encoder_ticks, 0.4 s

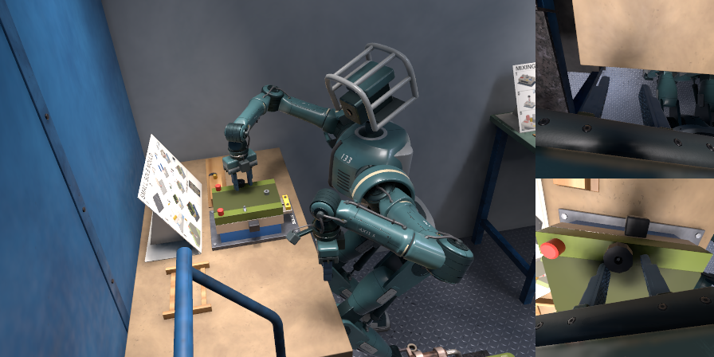R joints 111 25 -98 93 -71 90 -49, 460 -76 943, 0 0 -100, -91 -42 0, 44. L joints 62 104 -34 125 113 -109 23, 255 416 984, 0 0 -100, -8 -100 0, 42. Torso joints 265. Base. Camera 405 1221 1818, -2 -83 -55, -99 8 -8
3313,2333,932,3101,1240,3078,1493,44,2755,3236,1663,3470,3339,804,2314,42,265,0,0,2048

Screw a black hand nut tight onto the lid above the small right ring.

3300,2351,941,3083,1226,3092,1356,44,2755,3235,1663,3470,3339,804,2315,42,265,0,0,2048
